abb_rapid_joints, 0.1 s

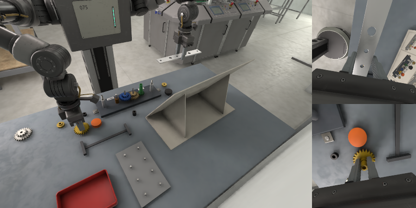R joints 109 28 -126 97 -62 14 -112, 550 -255 878, 0 0 -100, 100 -1 0, 17. L joints 130 47 -122 127 -74 20 75, 428 326 998, 0 0 -100, 100 0 0, 39. Torso joints 681. Base. Camera 1010 -214 1401, -57 40 -71, 52 85 6
T_ROB_R: MoveAbsJ [109.1,27.8,-125.6,97.1,-61.9,13.6,-112.3], vmax, fine, tool0;
T_ROB_R: g_MoveTo 16.7;
T_ROB_L: MoveAbsJ [129.5,47.5,-121.5,126.6,-74.0,19.9,74.5], vmax, fine, tool0;
T_ROB_L: g_MoveTo 39.3;
Set_torso [680.6];
Set_base [0.0,0.0,0.0];

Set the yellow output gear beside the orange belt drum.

T_ROB_R: MoveAbsJ [108.2,27.8,-125.3,97.1,-62.0,12.6,-112.2], vmax, fine, tool0;
T_ROB_R: g_MoveTo 31.7;
T_ROB_L: MoveAbsJ [129.5,47.4,-121.5,126.6,-74.0,19.9,74.6], vmax, fine, tool0;
T_ROB_L: g_MoveTo 28.9;
Set_base [0.2,0.0,0.0];
